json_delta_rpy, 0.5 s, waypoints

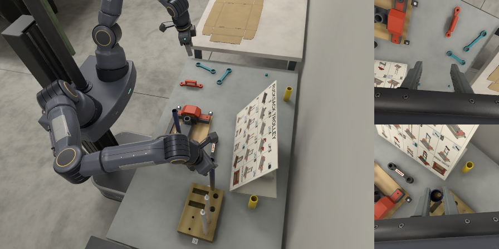R 667 -255 286, 34 36 -87, 73 -68 0, 20. L 438 260 343, 10 13 -99, -26 96 10, 50. Base. Camera 787 -667 1095, -25 54 -80, 95 30 -10

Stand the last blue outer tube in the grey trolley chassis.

{"right": {"position": {"x": -110.4, "y": 164.1, "z": 32.4}, "rotation": {"roll": -0.9, "pitch": 0.8, "yaw": 23.5}, "grip": 0.00}, "left": {"position": {"x": 56.1, "y": 49.1, "z": -155.5}, "rotation": {"roll": 10.4, "pitch": -19.8, "yaw": 23.2}}, "base": {"forward": 0.1, "left": 0.1, "turn_left": 0.0}}
